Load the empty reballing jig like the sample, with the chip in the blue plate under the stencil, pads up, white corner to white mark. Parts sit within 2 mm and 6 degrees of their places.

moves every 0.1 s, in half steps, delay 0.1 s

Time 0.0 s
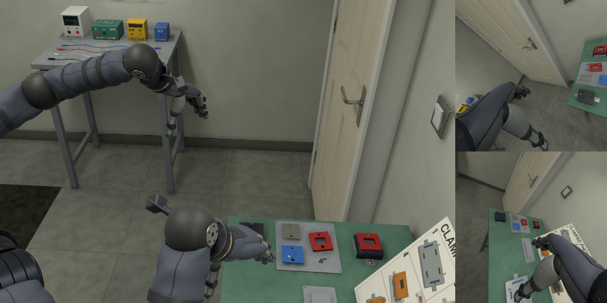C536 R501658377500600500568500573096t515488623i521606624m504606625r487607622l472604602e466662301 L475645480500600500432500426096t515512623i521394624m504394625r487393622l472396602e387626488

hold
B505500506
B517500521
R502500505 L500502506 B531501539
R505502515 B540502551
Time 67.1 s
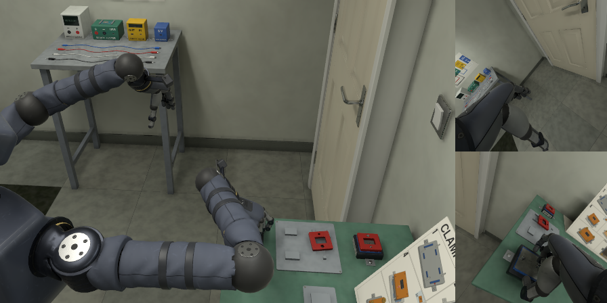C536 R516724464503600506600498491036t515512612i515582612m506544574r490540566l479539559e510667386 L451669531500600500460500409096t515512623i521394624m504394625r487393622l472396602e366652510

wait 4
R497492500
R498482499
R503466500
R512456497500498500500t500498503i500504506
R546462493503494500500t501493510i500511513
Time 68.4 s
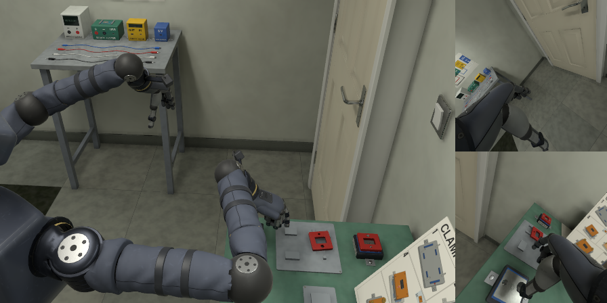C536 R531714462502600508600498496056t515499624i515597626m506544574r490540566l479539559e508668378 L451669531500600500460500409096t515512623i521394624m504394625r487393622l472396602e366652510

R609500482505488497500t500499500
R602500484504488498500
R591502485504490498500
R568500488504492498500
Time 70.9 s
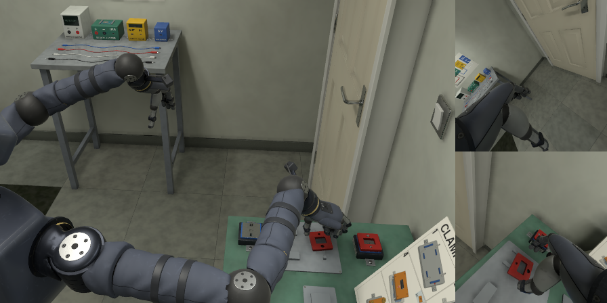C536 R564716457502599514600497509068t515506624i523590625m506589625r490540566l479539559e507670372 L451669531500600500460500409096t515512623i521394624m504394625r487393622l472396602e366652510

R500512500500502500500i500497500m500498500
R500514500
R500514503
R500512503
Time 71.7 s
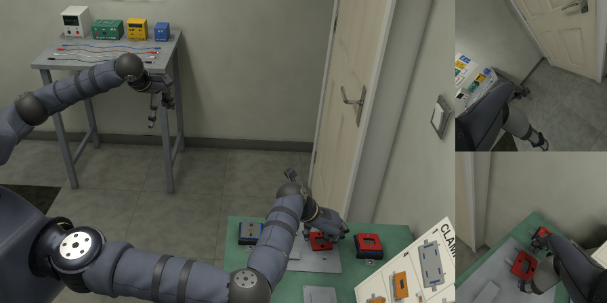C536 R565722457502599514600497508065t515507624i523587625m506587625r490540566l479539559e507671373 L451669531500600500460500409096t515512623i521394624m504394625r487393622l472396602e366652510

R500516500
R500512500
R500506500
hold
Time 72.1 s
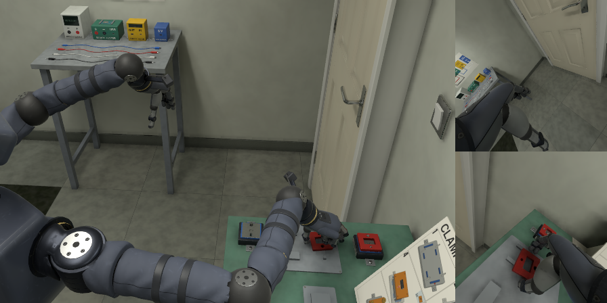C536 R565725457502599514600497507065t515507624i523587625m506587625r490540566l479539559e507671373 L451669531500600500460500409096t515512623i521394624m504394625r487393622l472396602e366652510

hold
R498500499t500505500i500495500m500496500
Rt500506500i500494500m500495500
Ri500494500m500495500
Rt500505500i500495500m500495500
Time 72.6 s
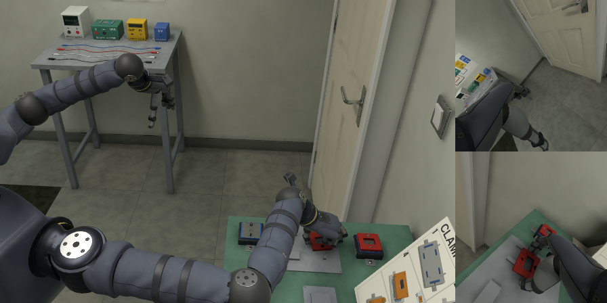C536 R565725457502599514600497507056t515511624i523582625m506583625r490540566l479539559e507671373 L451669531500600500460500409096t515512623i521394624m504394625r487393622l472396602e366652510

Rt499500500i500499500m500495500
Rm500495500
Rt500504500i500498500m500499500
Rt501510500i500496500m500499500r500500498l500500498
Rt501514499i500494500m500497499r500500497l501500497
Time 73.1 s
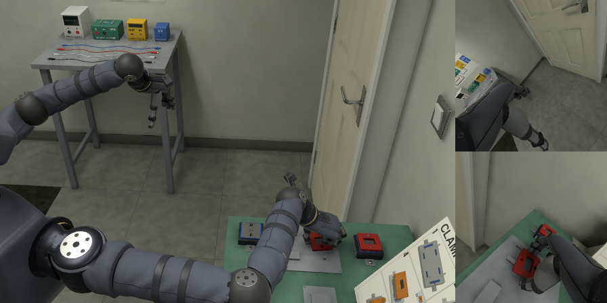C536 R565725457502599514600497507054t515511624i523580625m506580625r490540566l479539559e507671373 L451669531500600500460500409096t515512623i521394624m504394625r487393622l472396602e366652510

Rm500496499
Ri499493500m500494499r500500497l501501497
Ri499493499r500500497
Rl500500498
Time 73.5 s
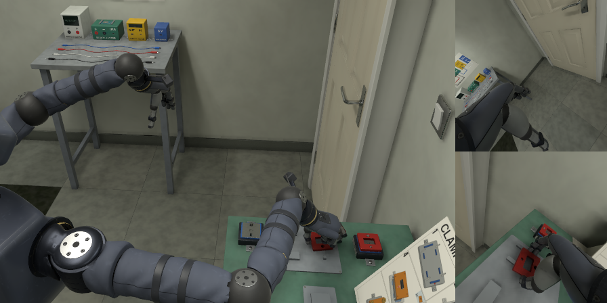C536 R565725457502599514600497507052t515513624i524580626m506580625r490540562l479540556e507671373 L451669531500600500460500409096t515512623i521394624m504394625r487393622l472396602e366652510

Rt501512499r500500497l500500498
R499494502
R499486502r500501497l500501498
R499474502
R497464500500496500500
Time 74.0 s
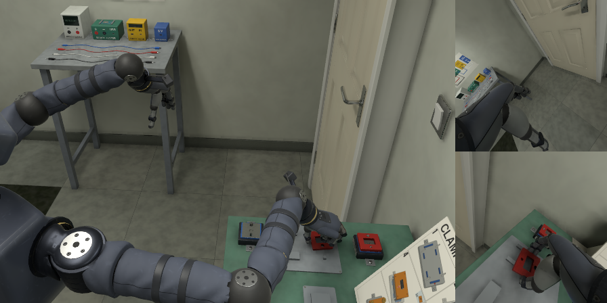C536 R565724457502599514600497507052t515513625i523580625m506580625r490540559l478540553e507671373 L451669531500600500460500409096t515512623i521394624m504394625r487393622l472396602e366652510

R489456501500478497500r500501499l500501498
R475458503497458495500
R465472505496440492500
R459488506496428492500r500501499
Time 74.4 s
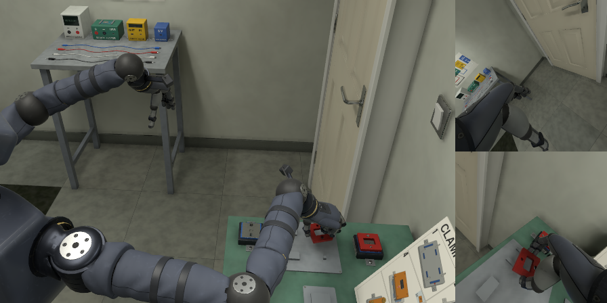C536 R562716457502599513597495523052t515513625i523580625m506580625r490541557l478541551e506671370 L451669531500600500460500409096t515512623i521394624m504394625r487393622l472396602e366652510

R458498505496424492500
R457500506495424493500
R457500506495424493500
R457500509497422495500
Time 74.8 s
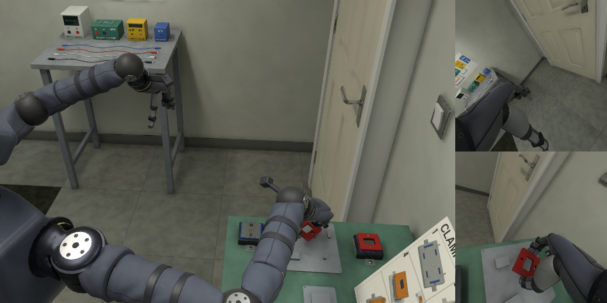C536 R553714459501599510571492570052t515513625i523579625m506580625r490542556l478542551e504672363 L451669531500600500460500409096t515512623i521394624m504394625r487393622l472396602e366652510

R458500508497422495500
R458500508497422495500
R457500506497424495500
R455500508497424498500
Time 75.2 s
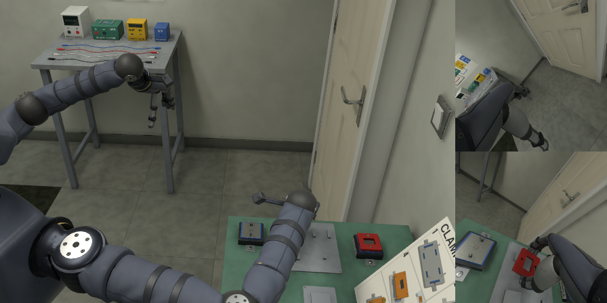C536 R544714460501600507522493597052t515513625i523579625m506580625r490542556l478542551e504672362 L451669531500600500460500409096t515512623i521394624m504394625r487393622l472396602e366652510

R455500508497422498500
R457500506497422498500
R457498506495422496500e516486551
R457498509495422496500e515482558 Le497496500
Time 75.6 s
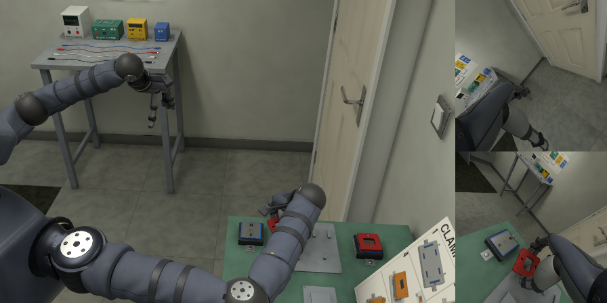C536 R535714461500600505466495594052t515513625i523579625m506580625r490542556l478542551e506671369 L451669531500600500460500409096t515512623i521394624m504394625r487393622l472396602e366652510

R457500509496424499500e514486562
R458498508496424499500e512488566
R457500506496424499500e511488567
R457502506497424500500e506488563
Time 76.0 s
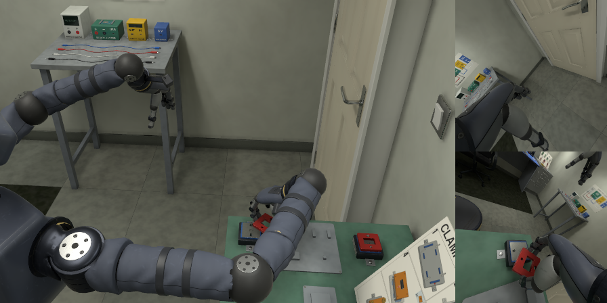C536 R525714463500600502417499555052t515513625i523579625m506580625r490542556l478542551e510667385 L451669531500600500460500408096t515512623i521394624m504394625r487393622l472396602e366651510

R459508506497430500500
R467510507497440500500
R479512504497464500500
R492512501498486499500
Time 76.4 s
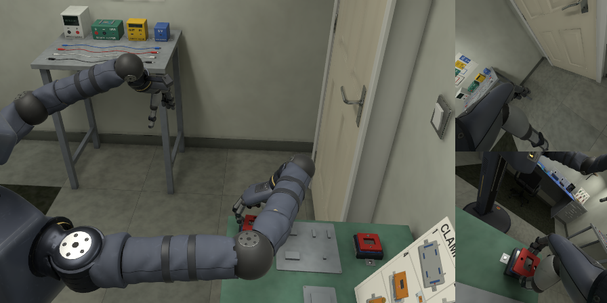C536 R517716465499600500401499511052t515513625i523579625m506580625r490542556l478542551e510667395 L451669531500600500460500409096t515512623i521394624m504394625r487393622l472396602e366651510

hold
R501502498500500500500
hold
hold
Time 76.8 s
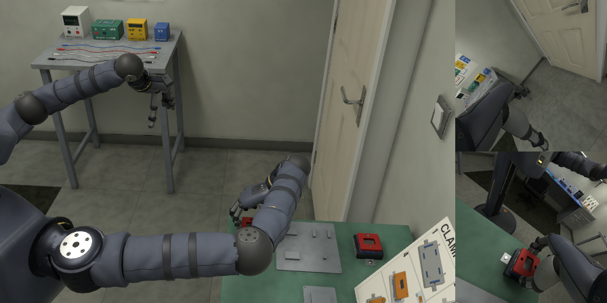C536 R517717464499600500400499508052t515513625i523579625m506580625r490542556l478542551e510667396 L451669531500600500460500409096t515512623i521394624m504394625r487393622l472396602e366651510

hold
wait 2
R499498502
R498500503
R496502502
